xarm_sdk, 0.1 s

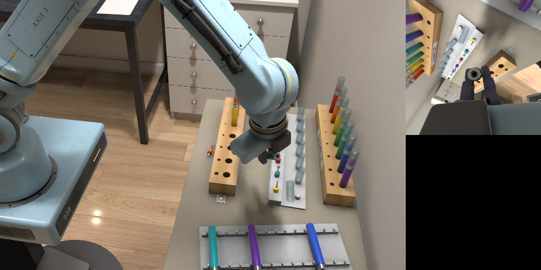R 599 63 145, 15 21 -97, -71 -65 -25, 14. Camera 546 -500 684, -11 74 -67, 99 15 1
arm.set_servo_cartesian([599.2, 63.4, 144.7, -165.3, 3.1, -46.8])
arm.set_gripper_position(170)

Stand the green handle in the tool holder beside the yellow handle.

arm.set_servo_cartesian([585.3, 88.8, 148.6, -165.5, -5.5, -41.8])
arm.set_gripper_position(0)
